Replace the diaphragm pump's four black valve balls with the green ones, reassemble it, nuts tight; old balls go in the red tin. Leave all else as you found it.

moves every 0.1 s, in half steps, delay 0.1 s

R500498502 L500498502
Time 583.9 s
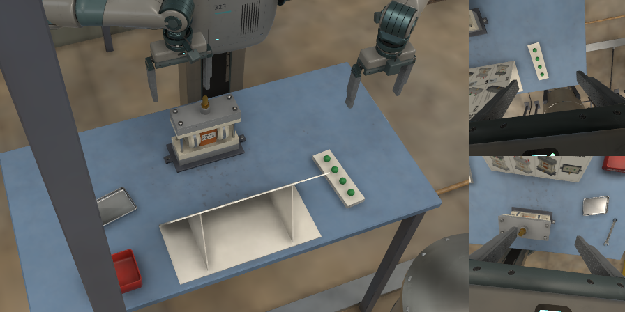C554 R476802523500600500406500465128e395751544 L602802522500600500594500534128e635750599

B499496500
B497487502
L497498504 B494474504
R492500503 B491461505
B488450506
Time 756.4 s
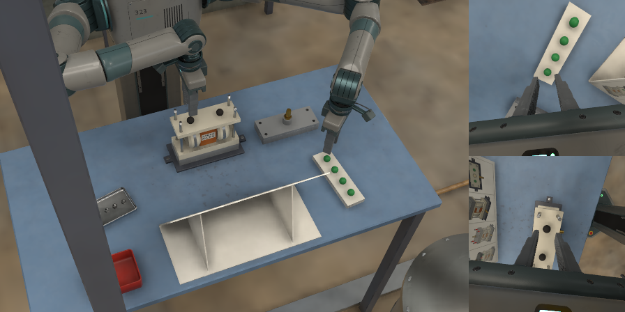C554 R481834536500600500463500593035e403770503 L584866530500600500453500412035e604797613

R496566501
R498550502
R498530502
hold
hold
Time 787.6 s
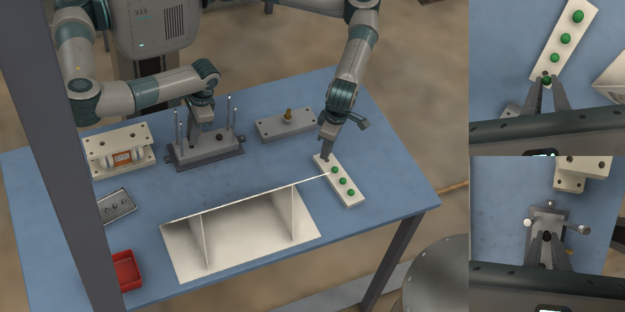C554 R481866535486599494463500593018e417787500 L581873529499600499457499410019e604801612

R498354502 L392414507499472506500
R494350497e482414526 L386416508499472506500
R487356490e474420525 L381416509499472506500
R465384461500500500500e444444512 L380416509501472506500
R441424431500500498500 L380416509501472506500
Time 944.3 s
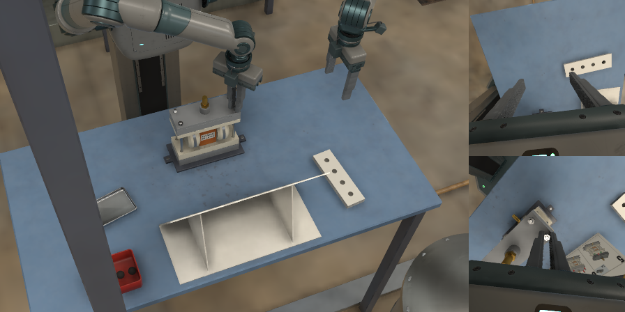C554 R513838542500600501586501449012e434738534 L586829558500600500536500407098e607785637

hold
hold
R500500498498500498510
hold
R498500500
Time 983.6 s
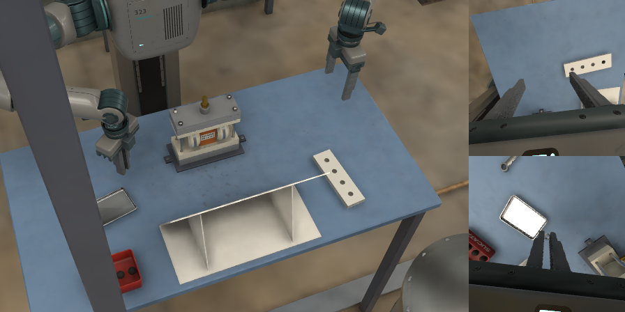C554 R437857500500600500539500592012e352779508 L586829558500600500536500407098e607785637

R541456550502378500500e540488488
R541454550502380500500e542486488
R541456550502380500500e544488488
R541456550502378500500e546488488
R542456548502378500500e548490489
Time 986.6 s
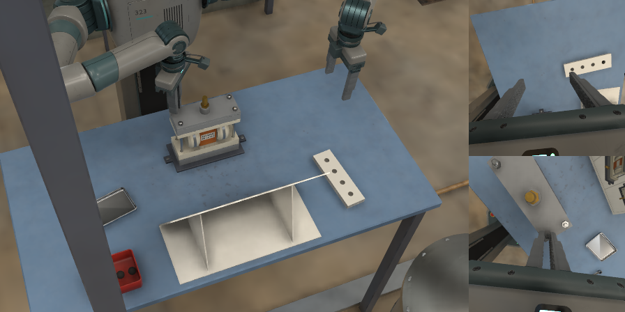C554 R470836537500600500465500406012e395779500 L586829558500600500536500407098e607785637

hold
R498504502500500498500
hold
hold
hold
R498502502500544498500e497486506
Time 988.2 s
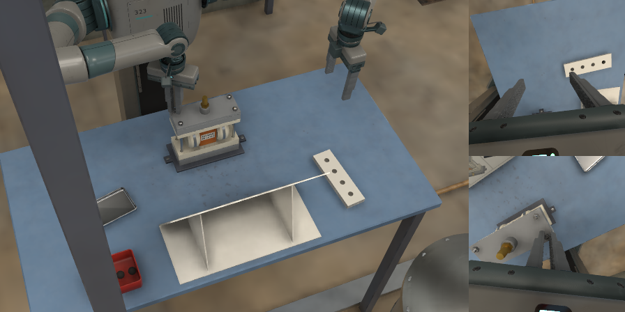C554 R470838538500600500406500535012e392765505 L586829558500600500536500407098e607785637

R500502502498646500500
R500502502498646500500e500444530
R500502502500646500500
R500502502500644498500
R500502500498644498500e503446535
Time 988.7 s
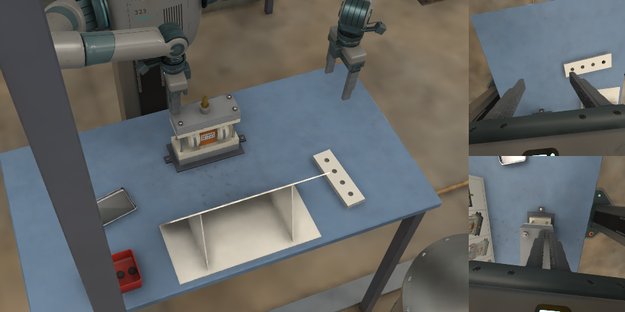C554 R470838538499600500480500598012e392754511 L586829558500600500536500407098e607785637

R500502500498644500500
R500502500498646500500
R500502500498646500500e510442544
R500502500498646500500
R500502500498644500500e516436555
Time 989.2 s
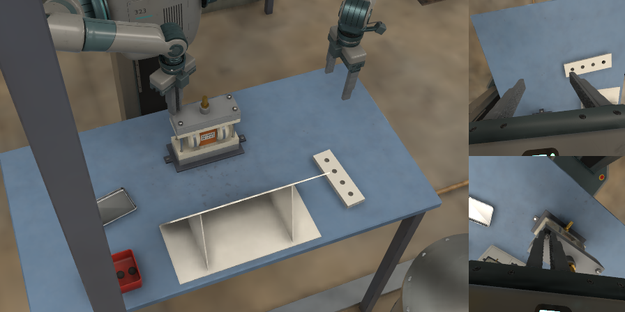C554 R470838538499600500572500569012e392743518 L586829558500600500536500407098e607785637

R498502500498644500500
R498502500498644500500
R498502500498638500500
R498502500498600500500
R498502500498558500500
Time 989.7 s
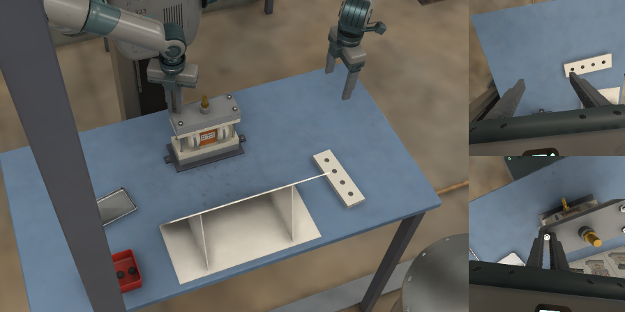C554 R470838538500600501595500468012e396729532 L586829558500600500536500407098e607785637

hold
hold
hold
hold
R498502500500500500510
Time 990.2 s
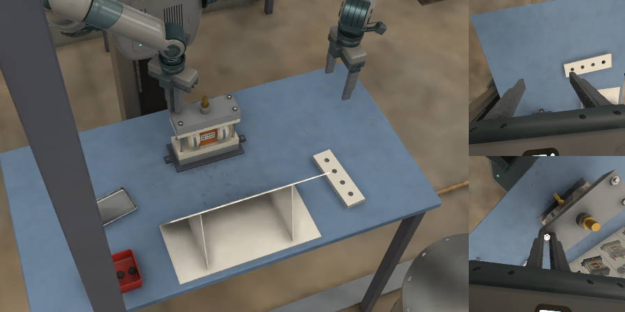C554 R470838538500600500588500453012e397728533 L586829558500600500536500407098e607785637

hold
R498500500
hold
R498496502500476500500
R498498502500432500500e490528468
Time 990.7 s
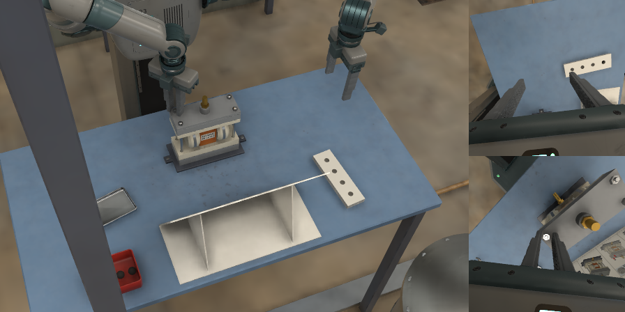C554 R470838538500600500588500453022e397728533 L586829558500600500536500407098e607785637

R498500502500392498500
R498500502500368498500
R496500501500360500500
R496500501500358500500e488564442
R498498502500358500500
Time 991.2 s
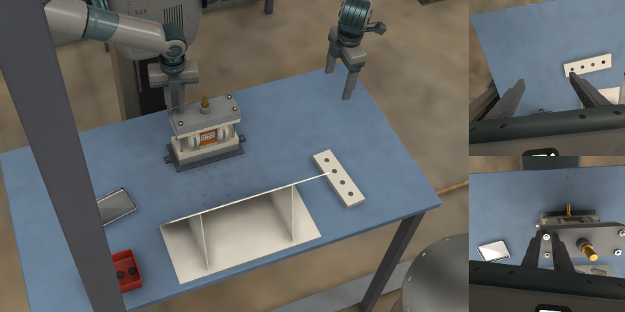C554 R470838538500600500596500528022e394736524 L586829558500600500536500407098e607785637

R498498502500358500500
R498498502500358500500e495562453
R496500499502356500500
R498500500502356500500e499558462
R498500500502356500500
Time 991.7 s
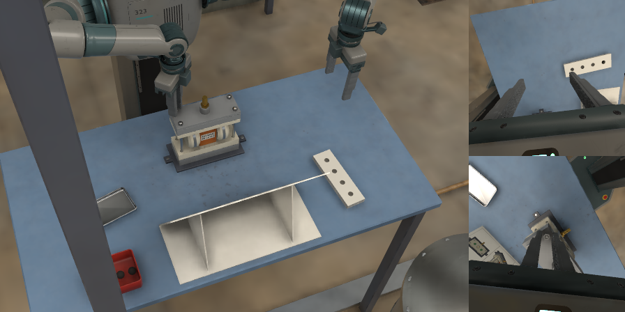C554 R470838538500600500528500596022e392748515 L586829558500600500536500407098e607785637

R498500502500358500500
R495500503500358500500e503554468
R496500501500358500500
R498498502502358500500e504552472
R498500502502356500500
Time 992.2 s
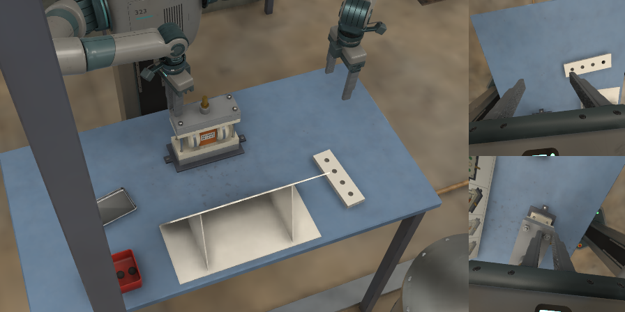C554 R470838538500600500427500568022e392761507 L586829558500600500536500407098e607785637

R498498502502356500500e507552477
R498500502500356500500
R498498502500358500500e507548479
R498500502500358500500
R498500502500358500500e508544483
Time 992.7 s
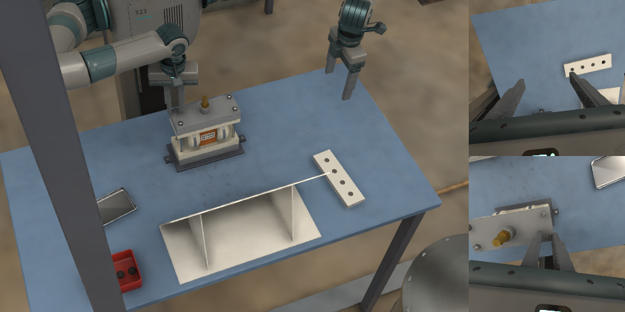C554 R470838538500600500401500484022e393770503 L586829558500600500536500407098e607785637

R498500502500356500500
R496498501500356500500
R496498501500356500500e512548486
R498498502500358500500
R498500500500382500500
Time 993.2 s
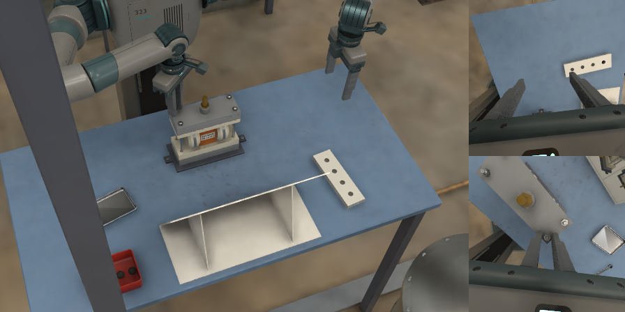C554 R470838538500600500461500408022e395779500 L586829558500600500536500407098e607785637

R498500502500424500500
hold
hold
R496498501500498500484
hold
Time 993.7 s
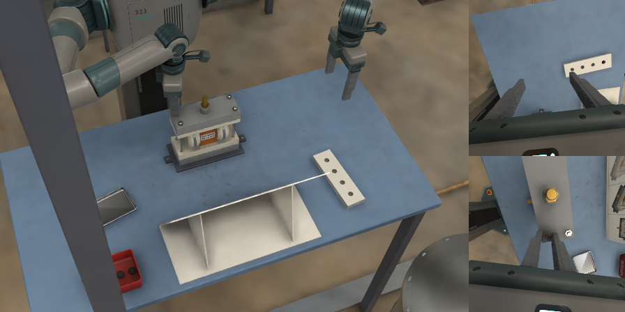C554 R470838538500600500503500400022e396784498 L586829558500600500536500407098e607785637

hold
hold
R498500502500524500500e499488504
R498500502500566500500
R498500502500608500500
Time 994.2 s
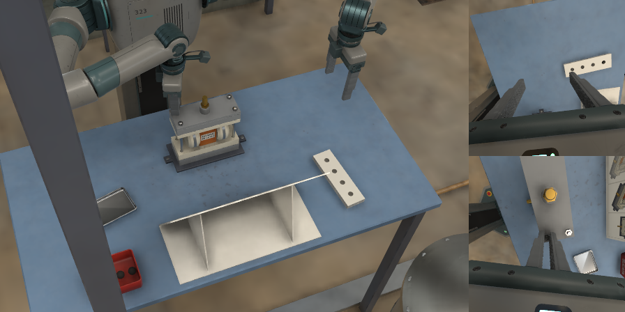C554 R470838538500600500497500400012e396784498 L586829558500600500536500407098e607785637

R498500502500632500500e490462511
R498500502500640500500
R498500502500642500500
R498500502498642500500e490456515
R498500502500644500500
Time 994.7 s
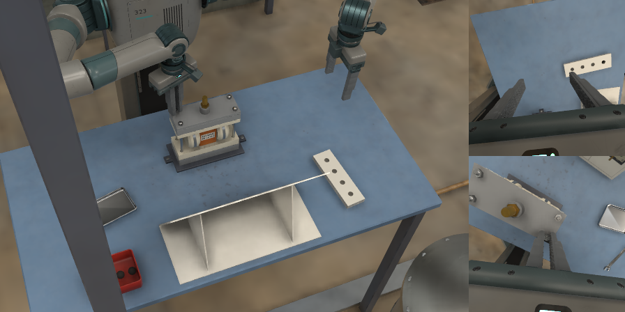C554 R470838537500600500419500441012e394776501 L586829558500600500536500407098e607785637

R497500504500644500500e491452519
R497500504500644500500
R497500504498642500500
R499500504498642500500e495454520
R500500502498642500500
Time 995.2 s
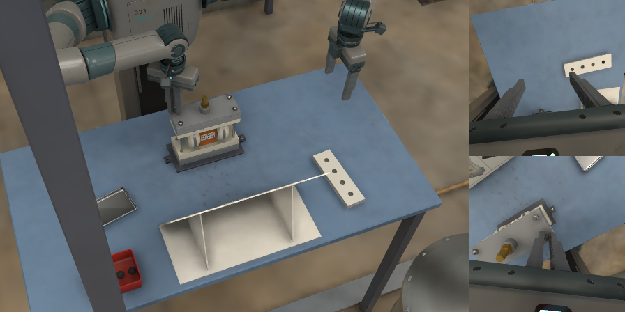C554 R470838537500600500407500537012e392766504 L586829558500600500536500407098e607785637

R500500502498644498500e496450526
R500498502498644498500
R500498502498644498500e498448528
R500498502500642500500
R500498502498642500500e503446533
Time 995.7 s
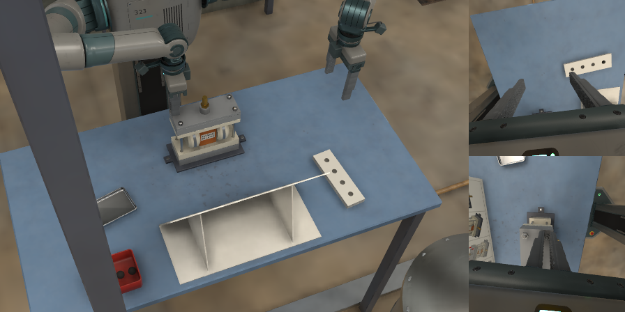C554 R470838538500600500482500598012e392756510 L586829558500600500536500407098e607785637

R500498500498642500500
R500498500498644500500e506442541
R500498500498644500500
R500498500498644500500
R500498500498642500500e515438549
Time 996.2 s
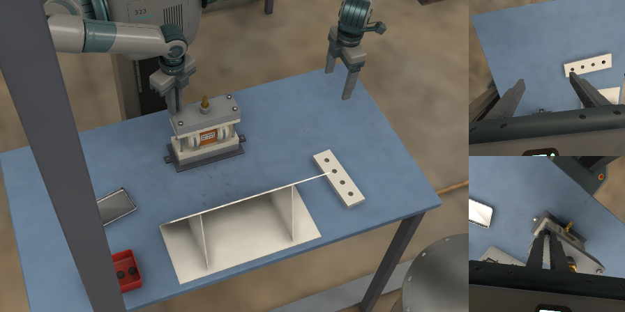C554 R470838538499600501580500560012e392743519 L586829558500600500536500407098e607785637

R500498500498642500500
R500498498498642500500
R500498498498644500500
R498498498498620500500
R498498498498576500500
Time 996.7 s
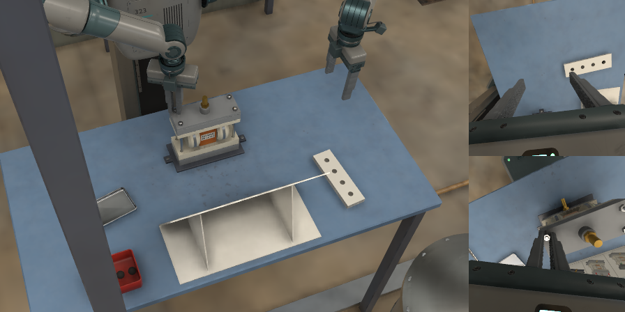C554 R470838538500600501597500475012e395733527 L586829558500600500536500407098e607785637

hold
hold
R498498498498502500500
hold
hold
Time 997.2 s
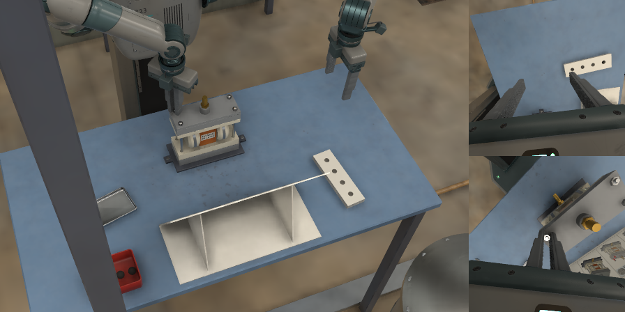C554 R470838538500600501588500453012e396729531 L586829558500600500536500407098e607785637

R498498498498500500510
hold
hold
hold
R495498503500490500500
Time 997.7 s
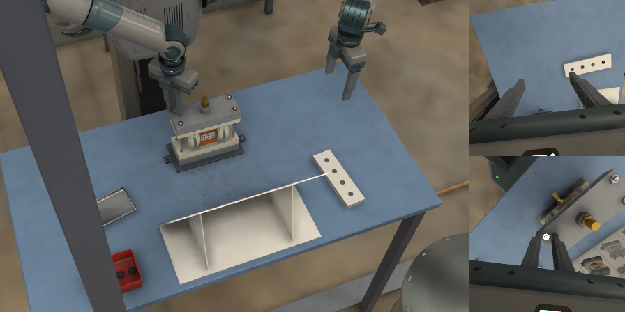C554 R470839537500600500588500452022e396729532 L586829558500600500536500407098e607785637

R497498504500454500500e497518481
R498498502500412500500
R498500502500378500500
R496500499500362500500
R496500499500358500500
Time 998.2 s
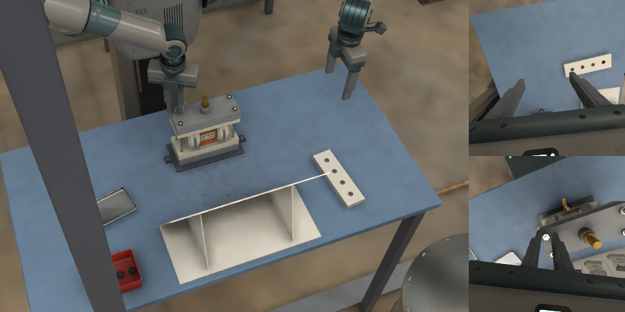C554 R471838538500600500600500498022e395733527 L586829558500600500536500407098e607785637

R498500502500358500500e490564446
R498498502500358500500
R498498502500358500500e494558457
R498498502500356500500
R496500501500356500500
